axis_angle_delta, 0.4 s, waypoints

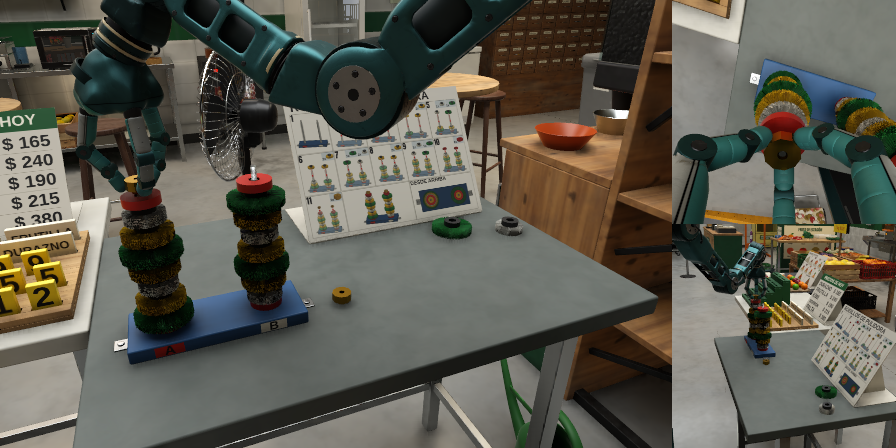R 599 191 247, 0 0 -100, -68 -73 1, 24, tips 0 -20 151, 16 9 151, -19 11 152. Base. Camera 29 472 452, 58 -69 -42, -77 -64 -2

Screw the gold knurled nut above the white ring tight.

position: -0.1 0.1 0.1; rotation: 0.00 -0.02 -1.00 3.5; gripper: 2.9; thumb: 0.0 -0.4 0.0; index: 0.3 0.1 0.0; middle: -0.2 0.2 0.0
base: -0.1 0.0 0.0
